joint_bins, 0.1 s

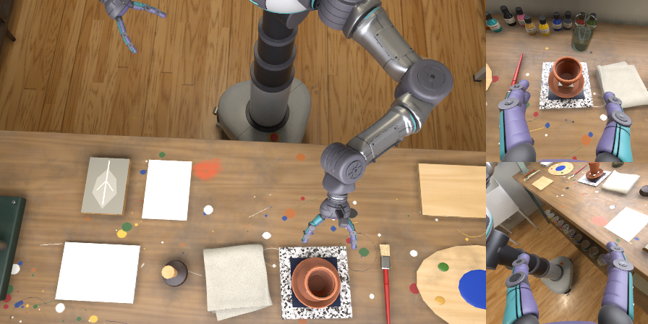R joints 138 16 16 84 31 -72 -13, 353 -63 1101, -22 77 -59, 97 14 -18, 83, tips 0 -50 96, 8 49 97, -8 49 97. L joints 100 89 80 95 50 62 -30, 364 512 1028, 53 51 -68, 69 -73 -1, 83, tips 0 49 96, 8 -47 97, -8 -48 97. Torso joints 359. Camera 546 465 1843, -19 -22 -96, -74 67 -1

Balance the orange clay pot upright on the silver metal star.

128 128 128 128 128 128 128 255 128 128 128 128 128 128 128 128 128 128 128 128 129 128 129 128 255 128 128 128 128 128 128 128 128 128 128
